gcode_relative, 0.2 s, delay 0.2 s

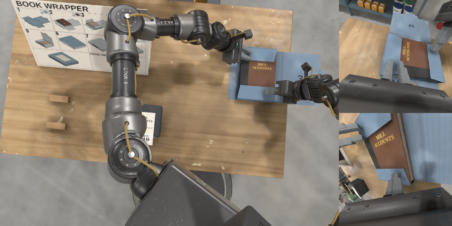R 524 32 45, -29 50 -82, 40 -71 -58, 0. L 590 171 46, 33 -63 -70, -87 -49 4, 14. Base. Camera 169 208 1270, 6 5 -100, 60 -80 0

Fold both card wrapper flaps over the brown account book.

T1 G91 G1 X0.0 Y0.0 Z0.0 A0.0 B0.0 C0.0 S0.1
T2 G91 G1 X-10.0 Y-4.4 Z0.7 A0.0 B0.6 C0.0 S54.3
